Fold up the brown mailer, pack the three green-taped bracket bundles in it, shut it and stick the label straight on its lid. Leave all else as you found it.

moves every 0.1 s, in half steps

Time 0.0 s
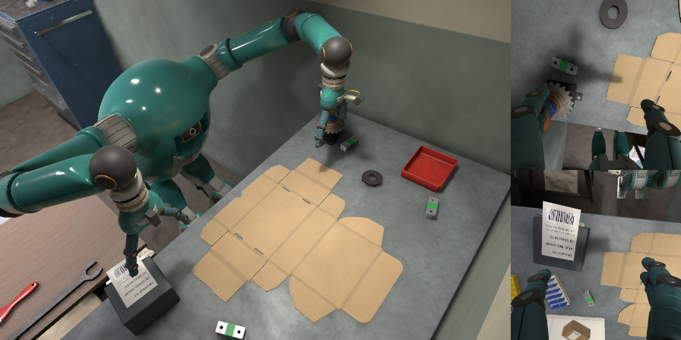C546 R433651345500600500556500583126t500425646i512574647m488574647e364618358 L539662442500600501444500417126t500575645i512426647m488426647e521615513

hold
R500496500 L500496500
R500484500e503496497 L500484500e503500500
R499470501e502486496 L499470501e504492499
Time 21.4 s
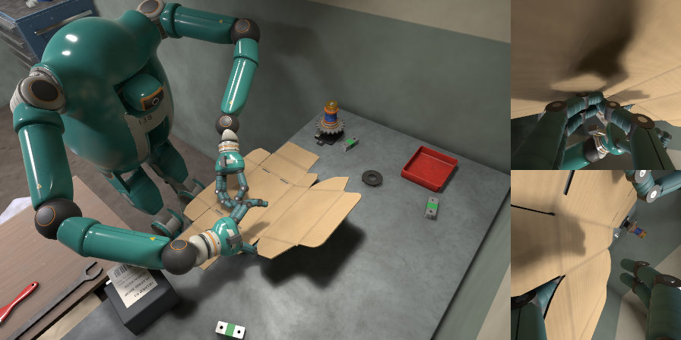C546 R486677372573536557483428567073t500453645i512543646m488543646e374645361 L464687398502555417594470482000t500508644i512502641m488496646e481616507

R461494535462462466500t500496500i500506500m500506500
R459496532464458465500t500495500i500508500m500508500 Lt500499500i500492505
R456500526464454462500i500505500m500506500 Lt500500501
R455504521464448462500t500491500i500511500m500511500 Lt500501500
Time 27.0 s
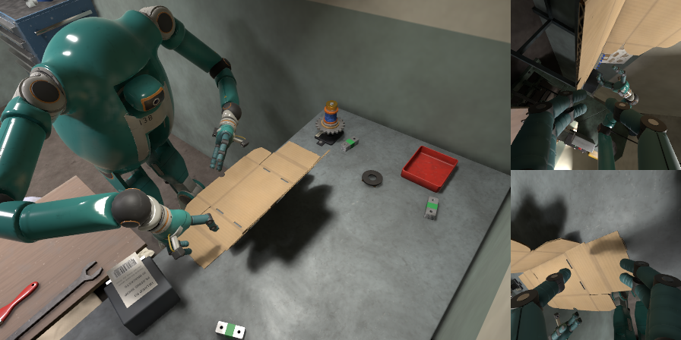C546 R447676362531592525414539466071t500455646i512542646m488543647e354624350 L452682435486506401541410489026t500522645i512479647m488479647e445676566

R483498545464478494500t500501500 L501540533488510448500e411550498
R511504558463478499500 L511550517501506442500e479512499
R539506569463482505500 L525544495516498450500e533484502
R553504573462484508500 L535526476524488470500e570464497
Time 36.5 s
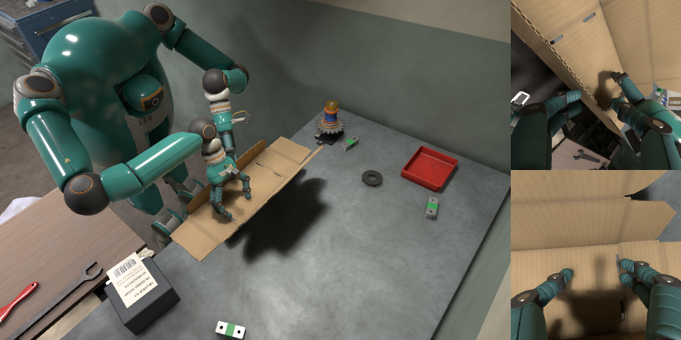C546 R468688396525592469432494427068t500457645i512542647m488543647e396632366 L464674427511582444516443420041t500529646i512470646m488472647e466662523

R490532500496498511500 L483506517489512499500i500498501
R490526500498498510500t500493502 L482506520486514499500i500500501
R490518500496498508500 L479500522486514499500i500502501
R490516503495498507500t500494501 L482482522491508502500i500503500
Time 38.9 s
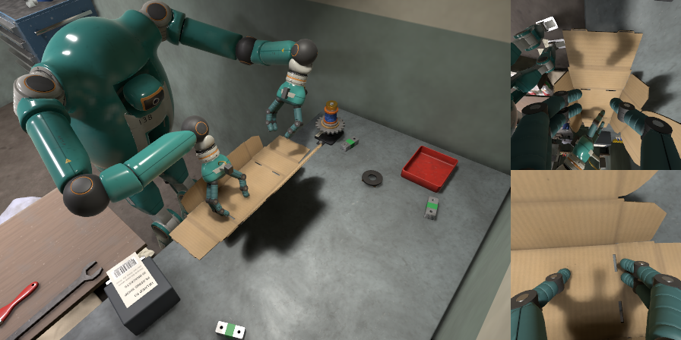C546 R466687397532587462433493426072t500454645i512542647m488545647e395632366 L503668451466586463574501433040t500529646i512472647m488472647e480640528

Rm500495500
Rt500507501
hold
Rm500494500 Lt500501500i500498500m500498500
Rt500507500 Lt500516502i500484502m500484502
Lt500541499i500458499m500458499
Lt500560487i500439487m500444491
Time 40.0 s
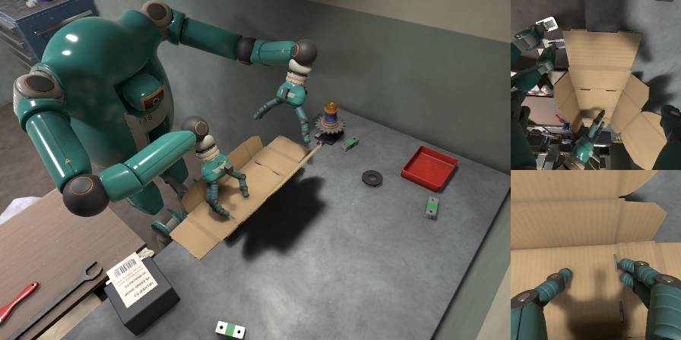C546 R466687397532587462433493426070t500456646i512542647m488543647e395632366 L503668451466586463574501433126t500598631i512401631m488402632e480640528

Rt500507500 Lt500505495
hold
L503518497
L506544498500498500500
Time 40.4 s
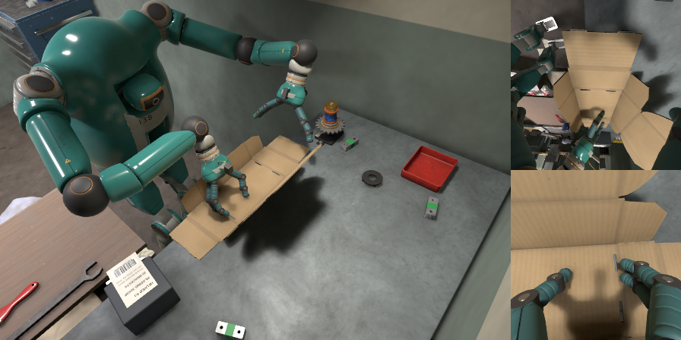C546 R466687397532587462433493426070t500456646i512542647m488543647e395632366 L503669451466586463574501433126t500602626i512398629m488400630e480641528

Rt500507499 L506570495
L505586491500498500500
L495582481
Rt500506500 L480564470t500498501i500502501m500502501
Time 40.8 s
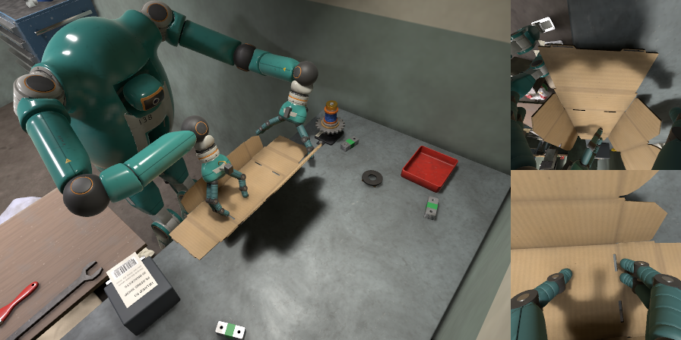C546 R466687397532587462433492426069t500457645i512542647m488543647e395632366 L503686449466586463575501434126t500602626i512398629m488400630e477647527

Rm500495500 L471534464t500490509i500511507m500511507
L472512469502498499500t500488510i500513508m500501500
Rt500504501 L481494477t500488510i500513508m500498499
Rm500496500 L489488486500500500500t500486510i500511507
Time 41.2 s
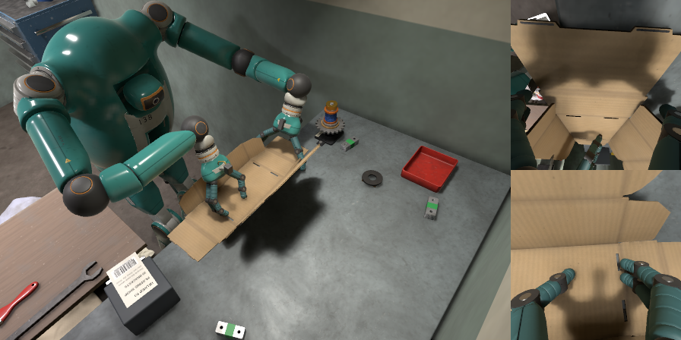C546 R465687397532587462433492426065t500461645i512542647m488543647e395632366 L499690443467587462576501435126t500593634i512411637m488403632e475649525

Rt500499501 L495482494t500486509i500512508
Rt500498501 L500480497t500486508i500511507
Rt500497501m500495500 L502480499t500488505i500511505
Rt500496501 L503480500t500491503i500511503
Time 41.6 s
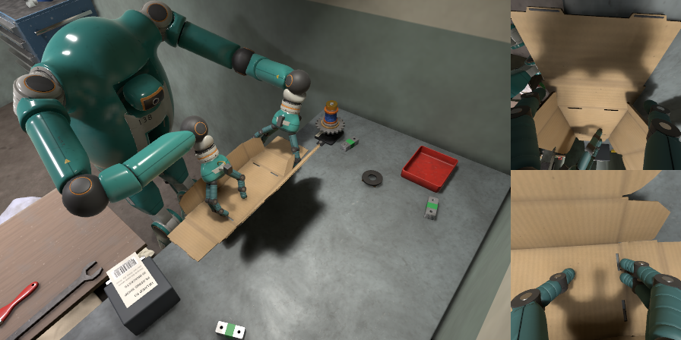C546 R465687397532587462433493426065t500461645i512542647m488543647e395632366 L498686443467587462576501435126t500576644i512424645m488400630e476648525

Rt500495501 L503482500i500503500
Rt500494501 L502484499498500501500t500499501i500495499e499500496
Rt500494501 L499490496497500503500
Rt500493501 L496496493495500504500t500499500i500496499
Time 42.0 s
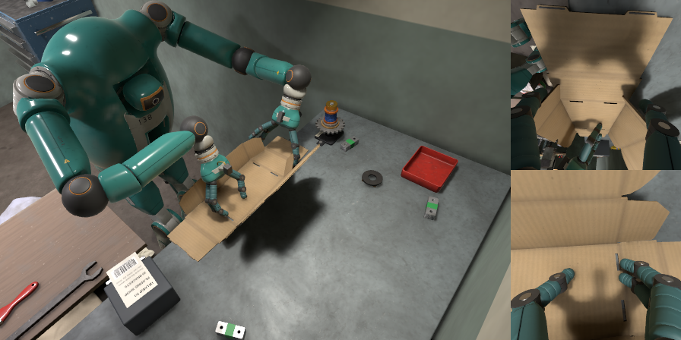C546 R465687397532587462433493426065t500460645i512542647m488541647e394632366 L498683443466586461576500435126t500572646i512423645m488401631e476647524

Rt500492501m500498500 L494498489494500505500t500497500i500498499
L493500488494500505500t500501500i500506503m500504503
Rt500491501 L493500488494500505500t500490504i500517506m500511508
Rt500490501m500499500 L491500489495500507500t500476505i500526507m500518511
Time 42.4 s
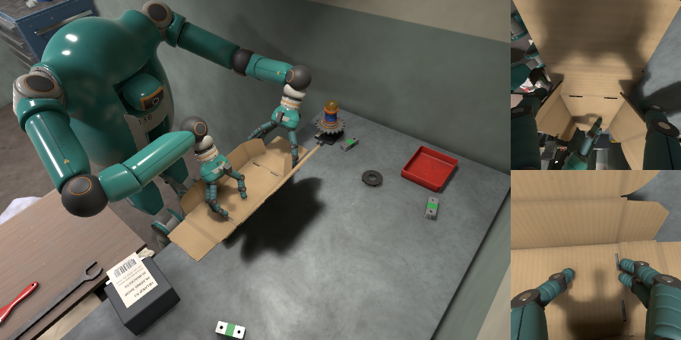C546 R465687397532587462433493426065t500460645i512542647m488541647e394632366 L497682441463583457576500435126t500570646i512427646m488405634e475648524

L492502491495500507500t500475505m500517509
Rt500489501m500500499 L494502489494500505500t500476503i500518503m500519507
Rt500488500m500501500 L490500485494500505500t500484502i500515502m500515505
L485500479494500505500t500486499i500518499m500517506
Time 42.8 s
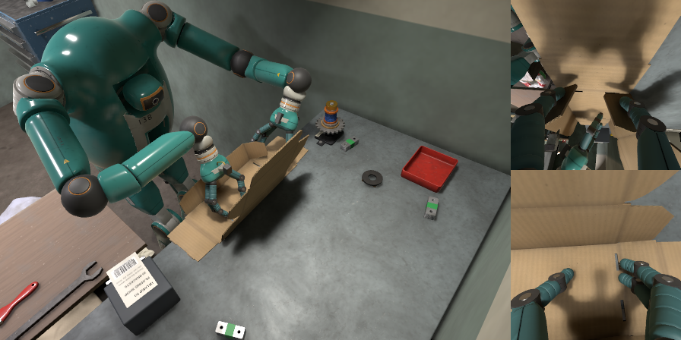C546 R465687397532587462433493426066t500459645i512542647m488541646e394632366 L495681438460579454576500435088t500543652i512449651m488426644e475650523

Rt500487500m500502500 L479502471492500506500t500486495i500516497m500516506
L471504464492500506500t500487493i500512496m500517505
Rt500486500m500503500 L467504460494500505500t500488493i500508497m500526505
Rm500502501 L471502464497498503500t500501498i500498499m500516501
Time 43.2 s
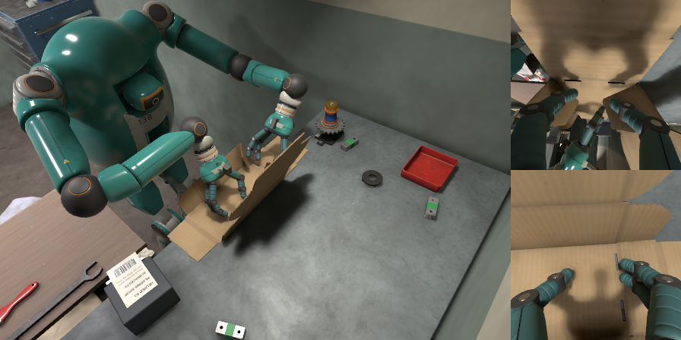C546 R465687397532587462433493426067t500458645i512542647m488542646e394632366 L489681432456575451575500434053t500527646i512467648m488446650e473652520

Rt500486500 L480502472498498501500t500513501i500490500m500512498
L489502483t500520502i500486500m500501497
Rt500487500 L499502496t500518501i500487500m500495498
Rm500503500 L508500506502500499500t500514500i500489500m500491499
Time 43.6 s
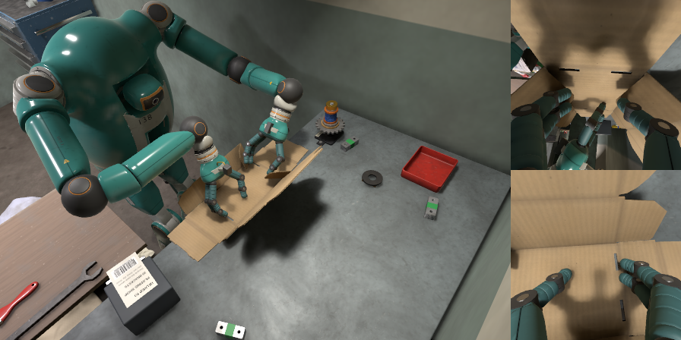C546 R465687397532587462433492426069t500456645i512542647m488542647e394632366 L486681428456575450576500435070t500543647i512455648m488455648e472652518

R500518503 L525498524505500496500t500510499i500492499m500492499
R500514503 L539494541509500492500t500499500i500508499m500501499
R497498503t500488501 L543484545511500491500t500474496i500526497m500510499
R496478501501498507500 L536470540509500492500t500463493i500532496m500519499
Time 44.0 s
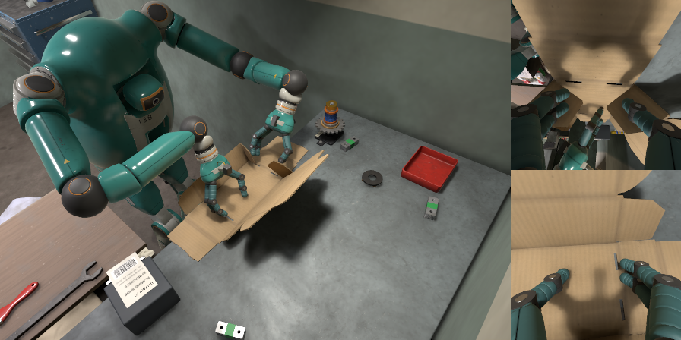C546 R464687397531587463433492426077t500449645i512542647m488544647e394632366 L493680436460579454576500435067t500542646i512460647m488454647e475649522

R492450496509506508500t500497500m500501500 L523450525505504493500t500463489i500529494m500522498e515472503
R484432493519516508500t500508500m500499500 L508434506504510492500t500507502i500496501m500497500
R480440491529532507500t500510500 L491446489503524482500t500521505i500485503m500498500
R484454490535548505500t500508500 L485470479506538472500
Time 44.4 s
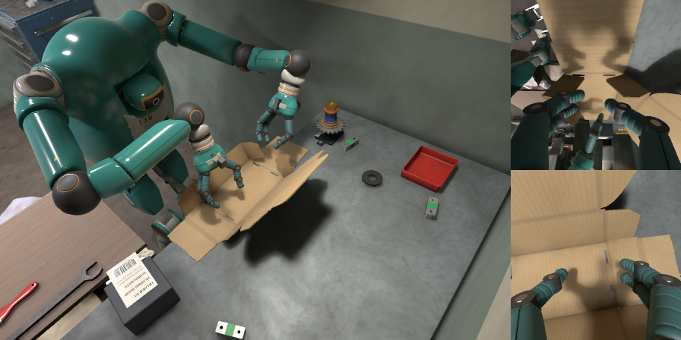C546 R461675396523593471424498435074t500452646i512542647m488544647e393626363 L495667438464584460569496428042t500527644i512472646m488464646e478641521

R492478494524536504500 L489490483505528481500m500501500
L495500494502508493500
hold
L501502502500500500500
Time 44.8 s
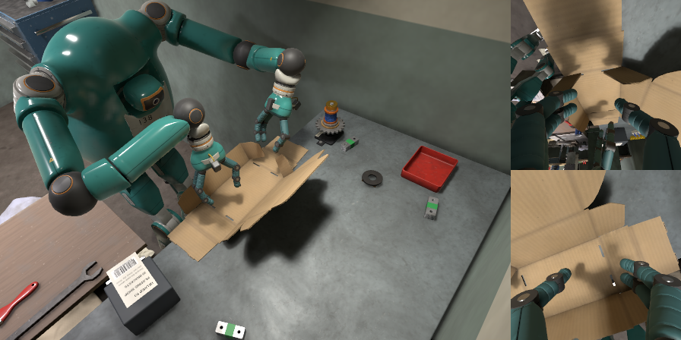C546 R460672395517596478415504448071t500455646i512542647m488543647e392626363 L493666436467588466560491420054t500536645i512465647m488465646e479638518

hold
hold
R499498498504504499500 L496498498500504497500
R497492497509514498500 L493494495501510492500
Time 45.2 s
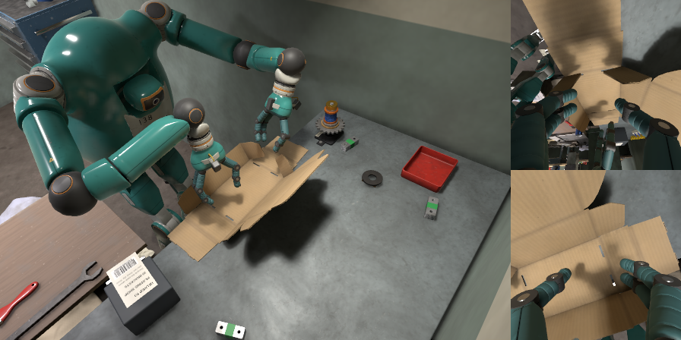C546 R460671395517596479414504448071t500455646i512542647m488543647e392626362 L493666436468588467558491419054t500536645i512465647m488465646e479638517

R491480492522536498500 L486496483504530476500
R486472486536558499500e473484480 L476500471508550460500
R477474475544568500500e456482472 L474500465509560451500
R468482467544570500500e437498471 L474500465509560451500
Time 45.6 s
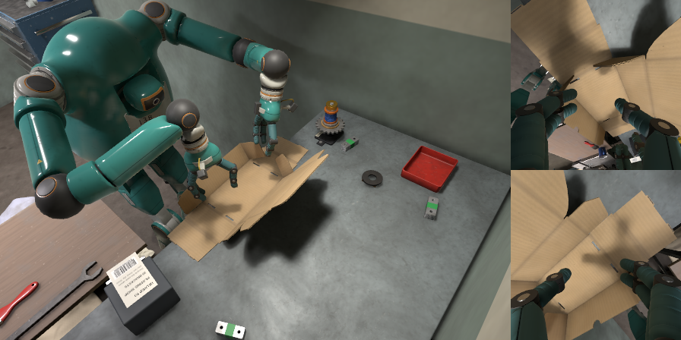C546 R457666392514599496402513486071t500455646i512542647m488543647e386623359 L490665431483596479526484405054t500536645i512465647m488465646e479633510

R455498454544570500500e415512469 L474500465507560452500
R447506445544570500500 L473500468507560452500
R443512441543568501500 L472504469510560453500
R447510442540564501500 L473500468509560451500
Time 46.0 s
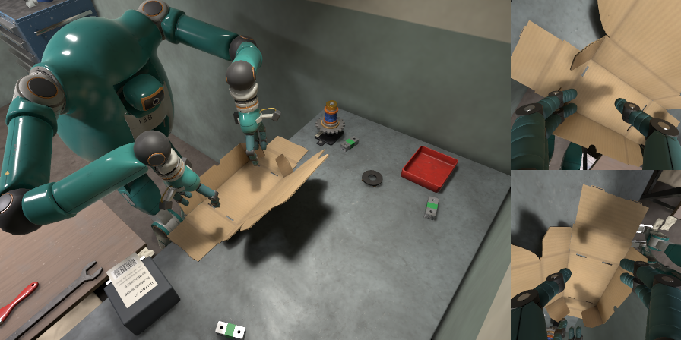C546 R446666382518596520410509542071t500455646i512542647m488543647e365626352 L484665424512598487476490404054t500536645i512465647m488465646e478627503

R459508456531550500500 L475504469507560452500
R473506473520532499500 L477512472508556457500
R487502487510516500500 L483532480506542466500
L490558485503526479500
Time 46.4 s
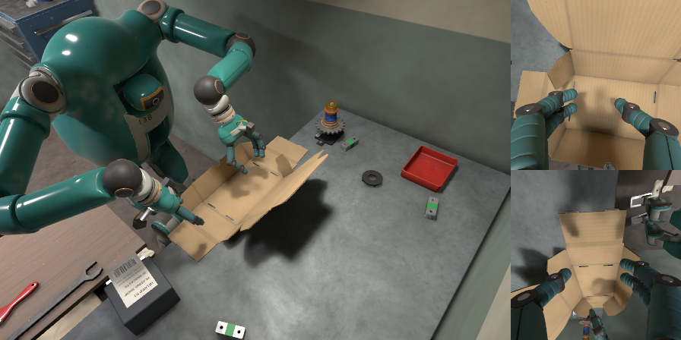C546 R440667375526592529424500565071t500455646i512542647m488543647e352625351 L480667418535592483441507420054t500536645i512465647m488465646e476624499

L495580494502512490500e491544502
L499588498500504497500e489552506
R500502500 L501578502
L500556500
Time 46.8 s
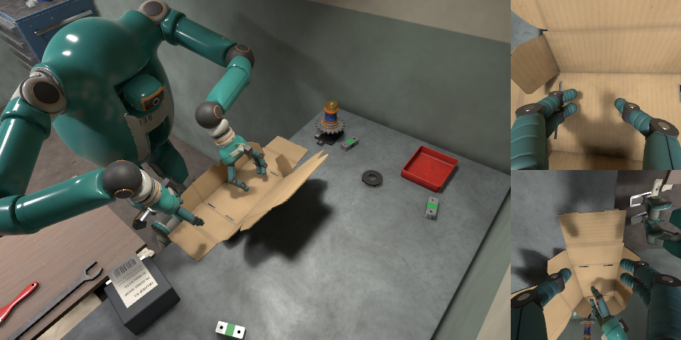C546 R440667375526592530425500566071t500455646i512542647m488543647e352626351 L480685417539590481435513425054t500536645i512465647m488465646e474633500

L500538500
L503534503t500502501
Lt500504502
Lt500506503
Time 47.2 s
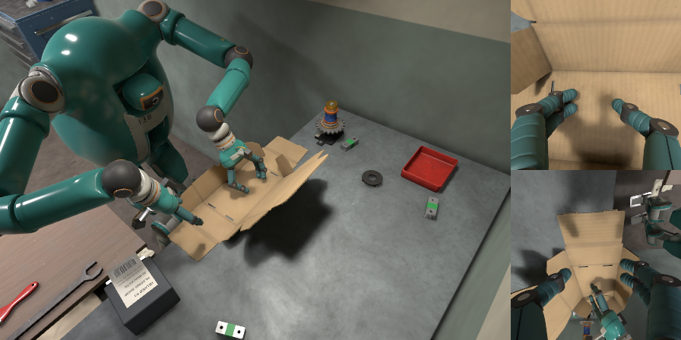C546 R439668375526592530425500566071t500455646i512542647m488543647e352626351 L479687416539589478435510425049t500531643i512465647m488465646e474635501

L504530507t500507503
Lt500508504
Lt500509504
Lt500511504
